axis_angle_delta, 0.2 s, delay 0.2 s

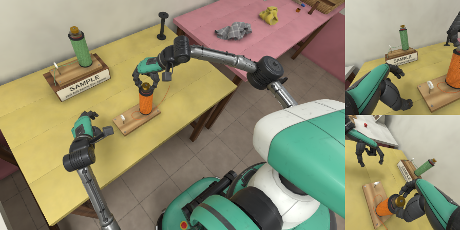R 615 80 201, 0 1 -100, 77 64 0, 36, tips 15 21 125, 24 72 125, 6 73 126, -10 40 66, -22 39 60. L 597 297 115, 23 -48 -85, -97 -8 -21, 67, tips 15 -5 124, 24 -87 125, 6 -87 126, -10 -40 66, -21 -39 60. Base. Camera 214 343 777, 35 -40 -85, -59 -80 13

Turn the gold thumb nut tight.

right position: 0.0 0.0 0.0; gripper: 0.7; thumb: 0.3 3.5 -1.2; index: -0.2 -1.9 -0.5; middle: 0.0 -1.9 -0.7; ring: 0.0 0.0 -0.3; little: 0.1 0.0 -0.2
left position: 0.0 0.0 0.0; rotation: 0.35 0.94 0.03 0.1; gripper: 6.7; thumb: 0.0 0.0 0.0; index: 0.0 0.0 0.0; middle: 0.0 0.0 0.0; ring: 0.0 0.0 -0.1; little: 0.0 0.0 0.0
